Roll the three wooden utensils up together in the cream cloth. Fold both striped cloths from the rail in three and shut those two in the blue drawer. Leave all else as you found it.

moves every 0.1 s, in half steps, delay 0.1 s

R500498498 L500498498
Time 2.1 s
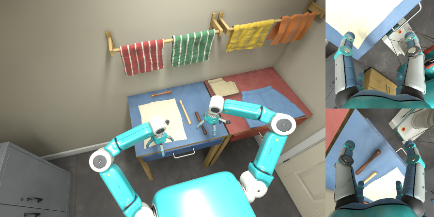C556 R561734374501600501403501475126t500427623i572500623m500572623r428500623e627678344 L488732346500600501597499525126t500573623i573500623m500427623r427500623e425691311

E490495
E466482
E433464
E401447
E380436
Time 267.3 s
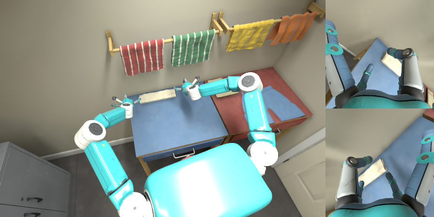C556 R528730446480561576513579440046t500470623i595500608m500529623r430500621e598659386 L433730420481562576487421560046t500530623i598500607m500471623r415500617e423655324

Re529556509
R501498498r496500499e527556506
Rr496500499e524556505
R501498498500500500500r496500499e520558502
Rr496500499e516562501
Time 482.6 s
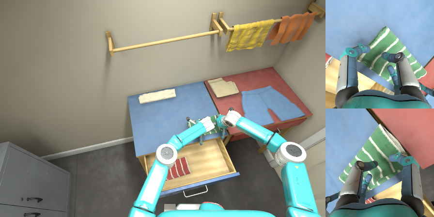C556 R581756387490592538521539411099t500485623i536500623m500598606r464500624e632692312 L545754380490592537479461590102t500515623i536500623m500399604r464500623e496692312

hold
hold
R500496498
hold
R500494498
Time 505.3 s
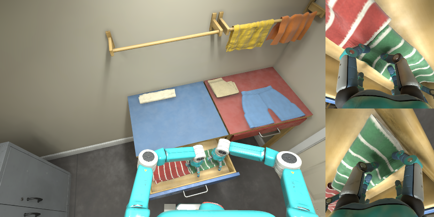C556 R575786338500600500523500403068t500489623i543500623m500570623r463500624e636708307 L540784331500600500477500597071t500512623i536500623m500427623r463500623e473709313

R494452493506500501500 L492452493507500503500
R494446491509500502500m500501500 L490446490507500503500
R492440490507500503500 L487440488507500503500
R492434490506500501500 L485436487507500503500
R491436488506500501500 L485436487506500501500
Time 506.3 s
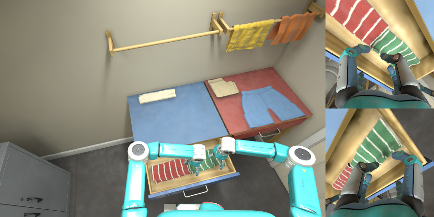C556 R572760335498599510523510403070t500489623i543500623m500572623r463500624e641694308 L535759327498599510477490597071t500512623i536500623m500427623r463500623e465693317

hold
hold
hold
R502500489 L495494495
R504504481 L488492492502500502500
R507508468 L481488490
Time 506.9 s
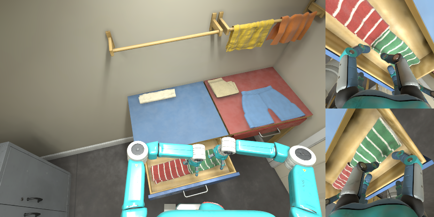C556 R572760334498599510522510403070t500489623i543500623m500572623r463500624e641694308 L534758327498599510477490597071t500512623i536500623m500427623r463500623e464693317

R511510459498500500500e515500493 L475484489
R514512450496500499500 L470482486502500500500
R513510446 L467480483504500499500
R514512444498500498500 L463480481
R514510444498500498500 L461482482502500502500
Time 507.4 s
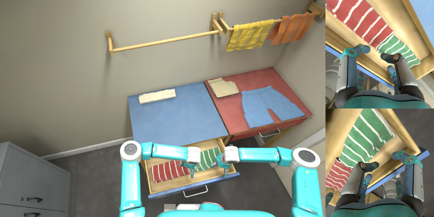C556 R575763322498600508523509403070t500489623i543500623m500572623r463500624e645695306 L526754324498599513477487597071t500512623i536500623m500427623r463500623e457690316

R514510444 L461482482503500503500
R514508442 L461482482505500503500
R515506439 L461482480506500501500
R515506439 L458484478506500501500
R514508444 L456484479505500503500
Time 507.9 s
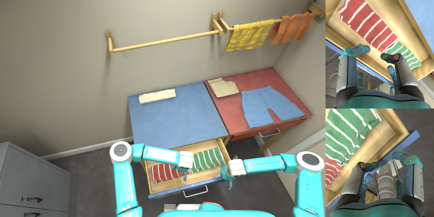C556 R579766307498600508523508403070t500489623i543500623m500572623r463500624e650698303 L516750319496599517478483596071t500512623i536500623m500427623r463500623e447687314

R515512448 L456482479505500503500
R514520452506498501500 L454480477507500503500
R511532459515498503500 L452478476506500501500
R509544467521500504500 L452478476506500501500
R507550474524500505500 L456480479507500503500
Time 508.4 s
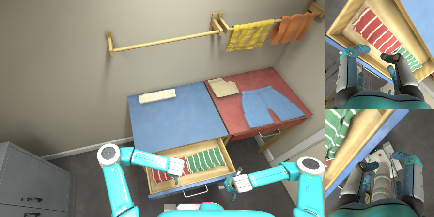C556 R582772294496599515523515404070t500489623i543500623m500572623r463500624e654704298 L503745313495597522478477595071t500512623i536500623m500427623r463500623e436682310

R503546485528500506500 L466486483505500503500
R503538493530500508500 L475490487502500502500
R500532500532500507500 L481492490502500500500
R500528502532500507500 L484492493e490488490
R499522504530498508500 L489494494502500502500
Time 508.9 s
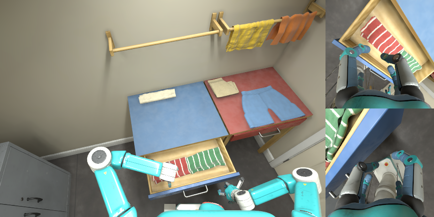C556 R582783293490591540521541411070t500489623i543500623m500572623r463500624e656717291 L496743310494596526478474594071t500512623i536500623m500427623r463500623e428679305

R499516506526498507500 L493496495
R497510507522500505500
R497506505515500505500 L498498498
hold
R500498502502500500500
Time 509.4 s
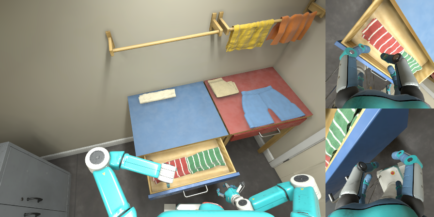C556 R582786294485581557518559421070t500489623i543500623m500572623r463500624e657725285 L494742309493596527478473594071t500512623i536500623m500427623r463500623e427678305

hold
R500498500
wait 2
R500498500502500502500
R498500502504500501500
R499500506506500501500
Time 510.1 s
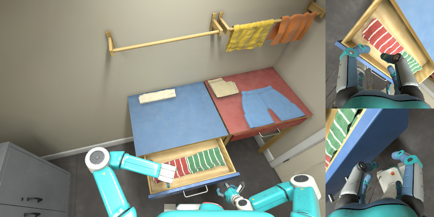C556 R582787295485581557518559421070t500489623i543500623m500572623r463500624e657725285 L494742309493596527478473594071t500512623i536500623m500427623r463500623e427678305

R498500511509500502500
R497500513511500502500
R495502515511500502500
R494502520511500504500
R495500522511500504500
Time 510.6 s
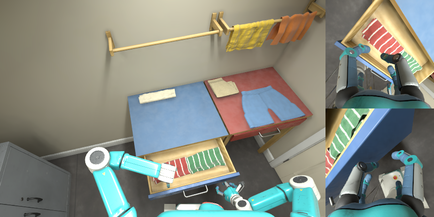C556 R581787298484576564517565426070t500489623i543500623m500572623r463500624e656727284 L494742309493596527478473594071t500512623i536500623m500427623r463500623e427678305

R493500524509500502500
R492500528509500502500
R491498535511500504500t500494503
R489500543511500502500t500488506i501500500
R486500550511500502500t500485507i502500500
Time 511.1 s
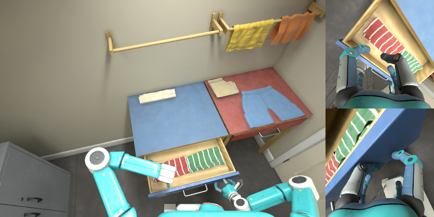C556 R579788304482569570515572432065t500494620i543500623m500572623r463500624e655727285 L494742309493596527478472594071t500512623i536500623m500427623r463500623e427678305

R487500552509500502500t500483507i503500500
R487498552509498504500t500482507
R485498554511498504500t500481507
R486498556511500502500
R484496557511500502500t500482506
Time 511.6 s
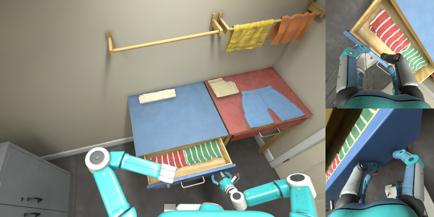C556 R577789315481563575514578438068t500490622i546500623m500572623r463500624e653727287 L494742309493596527478473594071t500512623i536500623m500427623r463500623e427678305

R483494555511500504500
R483494555511500504500t500485504
R485494552511500504500t500486504
R485494551511500502500t500486504e482494518
R484494549511500502500t500486505
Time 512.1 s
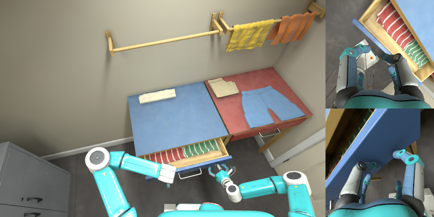C556 R574789327480556580512583445070t500489622i546500623m500572623r463500624e650727290 L494742309493596527478473594071t500512623i536500623m500427623r463500623e427678305

R484494549509498502500
R486494546509498502500t500487506
R486494546509500502500t500488506
R486494546507500503500t500489506
R486494546507500503500
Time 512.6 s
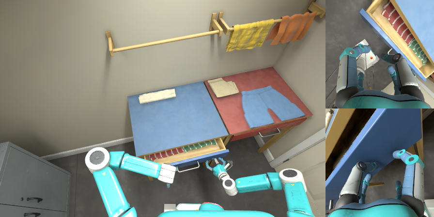C556 R571789337479550584511586451069t500490622i546500623m500572623r463500624e646727292 L494742309493596527478472594071t500512623i536500623m500427623r463500623e427678305

R485494544507500503500t500488505
R487494544509498502500t500487505
R485494544509498502500t500486505
R487494544507500503500t500485505
R487492542507500503500
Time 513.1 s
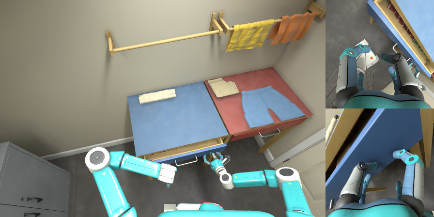C556 R569790347478545587510589456069t500490622i546500623m500572623r463500624e642728294 L494742309493596527478473594071t500512623i536500623m500427623r463500623e427678305

R488492538506500501500t500485505
R488492531506500501500
R491492524t500484505
hold
hold
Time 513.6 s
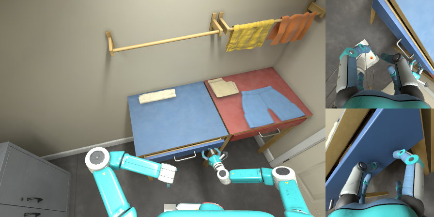C556 R567790354478541588509591459070t500489622i546500623m500572623r463500624e639728295 L494742309493596527478473594071t500512623i536500623m500427623r463500623e427678305

Rt500485506
Rt500487506
Rt500489505
R494490511t500490505
R495492513502498502500
R493494516
R494494518t500487506
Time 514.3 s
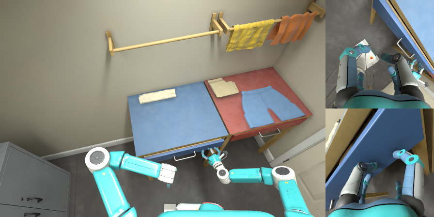C556 R567789355478541589508591460068t500491622i546500623m500572623r463500624e638728296 L494742309493596527478473594071t500512623i536500623m500427623r463500623e427678305

R492494520502500500500t500486506
R492494520t500486505
R492494520502500502500t500485504
R494494518t500487504
R493492516t500487504
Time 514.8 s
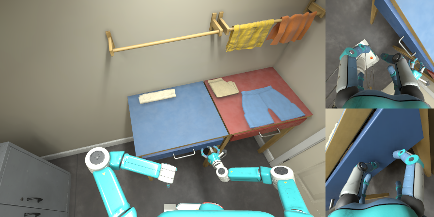C556 R566790358478540589508592461070t500489623i546500623m500572623r463500624e637729296 L494742309493596527478473594071t500512623i536500623m500427623r463500623e427678305

R493492514502500500500
R494492511t500488504
Rt500487505
hold
Rt500489505
Rt500491505
R494492510t500493505
R494492511t500493505
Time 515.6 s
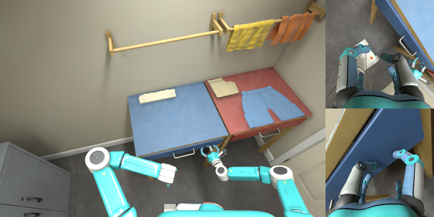C556 R566790359478539589508592461069t500490622i546500623m500572623r463500624e636729296 L494742309493596527478473594071t500512623i536500623m500427623r463500623e427678305

R495494513t500491505
R495496513t500487506
Rt500484506i501500500
R495498513t500483506i502500500
Rt500484506i503500500
Rt500484506i503500500
R495496513t500470504i522500499m500484502r476500501 Lt500512501i524500502m500516502r476500502
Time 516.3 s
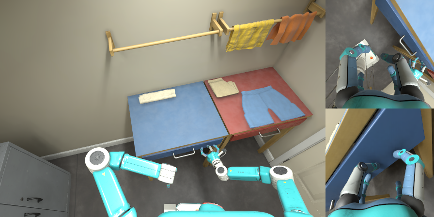C556 R566789359478539589508592462067t500492622i547500623m500572623r463500624e636729296 L494742309493596527478472594071t500512623i536500623m500427623r463500623e427678305

R497496507t500449499i542500490m500482500r446500489 Lt500539500i555500490m500518500r446500490
R499492496498498500500t500431494i540500488m500493499r444500483 Lt500543501i549500490m500507499r452500490
R503484487498500498500t500427491m500511498r467500487 Lt500547498i532500487m500489498r468500487
R507480484496500499500t500435487i511500493m500515499r487500492e511484506 Lt500530498m500485499
R506478482493500497500t500450484i506500495r496500497 Li509500493r491500493
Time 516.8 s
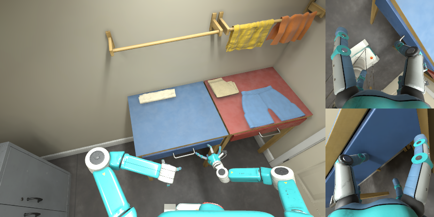C556 R566790355477541588508591459096t500453622i589500614m500562624r410500613e638729295 L494742309493596527478472594105t500556625i587500616m500438624r414500616e427678305

R508478480491500496500t500471486i505500496m500504500r496500497 Li507500494
R510486461487500495500t500508506r496500497
R514480460485500495500t500517511 L499496496r497500498
R513474464481500496500t500518511 L495496495
R514470468479500496500t500511506 L493498495r499500499
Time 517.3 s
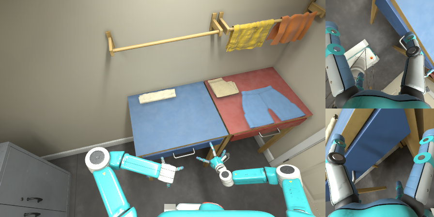C556 R569786347479550584511587452126t500416617i596500608m500573623r404500608e643724296 L494742309493596527478473594126t500573623i595500609m500427623r405500609e427678305

R518464469478500495500 L490498494
R520462471480500494500 L492498493500502500500e488524492
R516464478483500496500 L505498495502508502500e497590497
R511470483485500497500 L509498496502508500500e503658487
R511474485487500497500 L491498498500498498500e502690461
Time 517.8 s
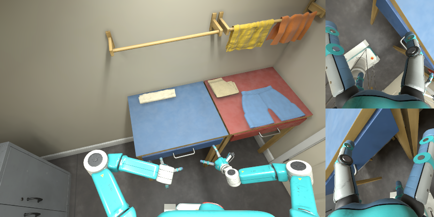C556 R573778340481565573515576436126t500427623i597500608m500573623r403500608e649713298 L493742308494596527481472594126t500573623i596500608m500427623r404500608e425686303

R513468485487500497500 L475498497498492500500e502646454
R515462482483500496500 L481498496e502568473
R513470487485500497500 L496498499500498500500
L500498500
R500496498498500498500
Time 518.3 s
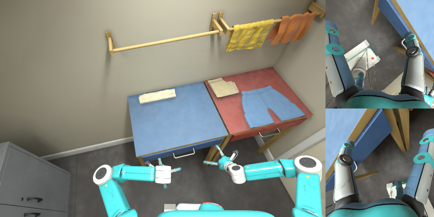C556 R577771336483575564517566427126t500427623i597500608m500573623r403500608e653703300 L490742308494596526479473594126t500573623i596500608m500427623r404500608e425714296

hold
hold
hold
hold
hold
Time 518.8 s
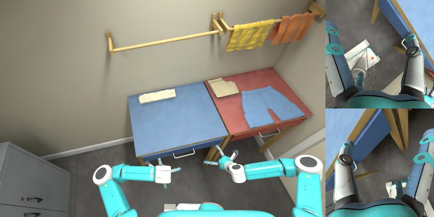C556 R577771336484576563517565426126t500427623i597500608m500573623r403500608e653702300 L490742308494596526478473594126t500573623i596500608m500427623r404500608e425714296

hold
hold
hold
hold
hold
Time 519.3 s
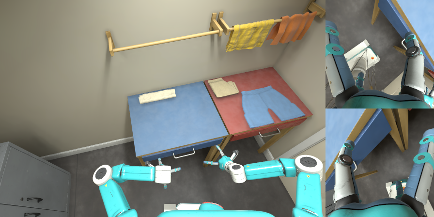C556 R577771336484576563517565426126t500427623i597500608m500573623r403500608e653702300 L490742308494596526478473594126t500573623i596500608m500427623r404500608e425714296

done
